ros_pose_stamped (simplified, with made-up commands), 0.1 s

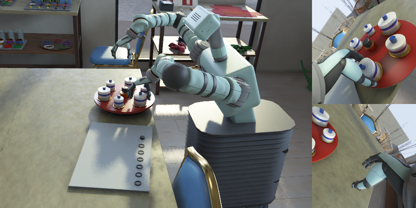R 558 -333 150, 0 0 -100, 100 9 0, 57, tips 13 4 105, 17 74 105, 3 74 105. L 494 1 84, 0 0 -100, -95 31 0, 69, tips 13 2 105, 18 -80 105, 3 -80 105. Base. Camera 675 1303 765, -17 -86 -48, -99 16 7
right_pose: {position: {x: 0.5580, y: -0.3332, z: 0.1504}, orientation: {x: 0.675, y: 0.738, z: 0.000, w: 0.000}}
right_gripper: {position: 0.0571}
right_thumb: {thumb_x: 0.0132, thumb_y: 0.0043, thumb_z: 0.1045}
right_index: {index_x: 0.0175, index_y: 0.0743, index_z: 0.1054}
right_middle: {middle_x: 0.0031, middle_y: 0.0738, middle_z: 0.1050}
left_pose: {position: {x: 0.4943, y: 0.0014, z: 0.0837}, orientation: {x: -0.587, y: 0.809, z: 0.000, w: 0.002}}
left_gripper: {position: 0.0687}
left_thumb: {thumb_x: 0.0131, thumb_y: 0.0016, thumb_z: 0.1047}
left_index: {index_x: 0.0181, index_y: -0.0796, index_z: 0.1054}
left_middle: {middle_x: 0.0034, middle_y: -0.0798, middle_z: 0.1053}
base: {forward: 0.0000, left: 0.0000, turn_left: 0.000}

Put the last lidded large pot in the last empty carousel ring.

right_pose: {position: {x: 0.5580, y: -0.3332, z: 0.1505}, orientation: {x: 0.675, y: 0.738, z: 0.000, w: 0.001}}
right_gripper: {position: 0.0574}
right_thumb: {thumb_x: 0.0132, thumb_y: 0.0036, thumb_z: 0.1045}
right_index: {index_x: 0.0174, index_y: 0.0741, index_z: 0.1054}
right_middle: {middle_x: 0.0031, middle_y: 0.0741, middle_z: 0.1050}
left_pose: {position: {x: 0.4951, y: 0.0031, z: 0.1094}, orientation: {x: -0.588, y: 0.809, z: 0.000, w: 0.002}}
left_gripper: {position: 0.0694}
left_thumb: {thumb_x: 0.0132, thumb_y: 0.0012, thumb_z: 0.1047}
left_index: {index_x: 0.0181, index_y: -0.0792, index_z: 0.1054}
left_middle: {middle_x: 0.0035, middle_y: -0.0806, middle_z: 0.1052}
